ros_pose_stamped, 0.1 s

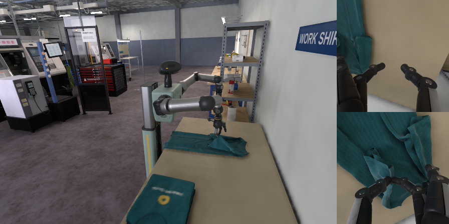R 475 -29 110, 8 14 -99, 42 89 16, 0, tips 0 -12 142, 23 78 145, 0 4 141, -23 78 145. L 448 326 175, -1 -26 -96, 2 96 -26, 35, tips 0 27 145, 23 -103 129, 0 -25 147, -23 -100 131. Base. Camera 469 -1366 822, -27 89 -36, 96 28 -3
right_pose: {position: {x: 0.4752, y: -0.0295, z: 0.1095}, orientation: {x: 0.220, y: 0.972, z: 0.078, w: 0.022}}
right_gripper: {position: 0.0000}
right_thumb: {thumb_x: 0.0000, thumb_y: -0.0117, thumb_z: 0.1425}
right_index: {index_x: 0.0230, index_y: 0.0780, index_z: 0.1452}
right_middle: {middle_x: 0.0000, middle_y: 0.0042, middle_z: 0.1414}
right_ring: {ring_x: -0.0230, ring_y: 0.0779, ring_z: 0.1450}
left_pose: {position: {x: 0.4479, y: 0.3257, z: 0.1750}, orientation: {x: -0.013, y: -0.991, z: 0.133, w: 0.004}}
left_gripper: {position: 0.0351}
left_thumb: {thumb_x: 0.0000, thumb_y: 0.0275, thumb_z: 0.1452}
left_index: {index_x: 0.0230, index_y: -0.1026, index_z: 0.1293}
left_middle: {middle_x: 0.0000, middle_y: -0.0253, middle_z: 0.1468}
left_ring: {ring_x: -0.0230, ring_y: -0.1002, ring_z: 0.1314}
base: {forward: 0.0000, left: 0.0000, turn_left: 0.000}

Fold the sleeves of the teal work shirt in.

right_pose: {position: {x: 0.4848, y: -0.0059, z: 0.0997}, orientation: {x: 0.267, y: 0.962, z: 0.058, w: 0.020}}
right_thumb: {thumb_x: 0.0000, thumb_y: 0.0131, thumb_z: 0.1282}
right_index: {index_x: 0.0230, index_y: 0.0779, index_z: 0.1453}
right_middle: {middle_x: 0.0000, middle_y: -0.0268, middle_z: 0.1200}
right_ring: {ring_x: -0.0230, ring_y: 0.0776, ring_z: 0.1452}
left_pose: {position: {x: 0.4481, y: 0.3257, z: 0.1749}, orientation: {x: -0.013, y: -0.991, z: 0.133, w: 0.004}}
left_gripper: {position: 0.0348}
left_thumb: {thumb_x: 0.0000, thumb_y: 0.0274, thumb_z: 0.1446}
left_index: {index_x: 0.0230, index_y: -0.1023, index_z: 0.1285}
left_middle: {middle_x: 0.0000, middle_y: -0.0247, middle_z: 0.1461}
left_ring: {ring_x: -0.0230, ring_y: -0.1040, ring_z: 0.1275}
base: {forward: 0.0001, left: 0.0000, turn_left: 0.000}
